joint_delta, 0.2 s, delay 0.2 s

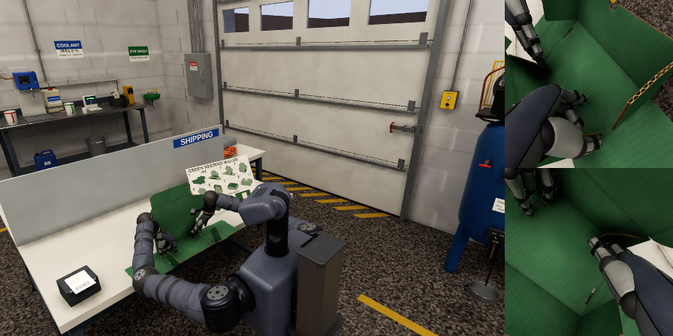R joints 75 25 -60 83 61 -101 44, 587 -115 849, -37 -3 -93, 93 7 -37, 29, tips 55 104 75, 27 142 98, 4 153 102, -17 145 97, -40 123 85. L joints 79 16 -62 53 85 -86 -61, 655 92 826, 11 20 -97, 4 98 21, 25, tips 16 -35 126, 21 -105 124, 5 -46 104, -13 -107 121, -29 -105 102. Torso joints 528. Base. Camera -471 621 1739, 65 -65 -38, -71 -70 -2

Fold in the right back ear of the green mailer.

R487583530549537496425501t500500500i500502498r500500500l500501501 L496495489490487505501485t501478492i500499500m501508496r500500500l500499499 B500500500
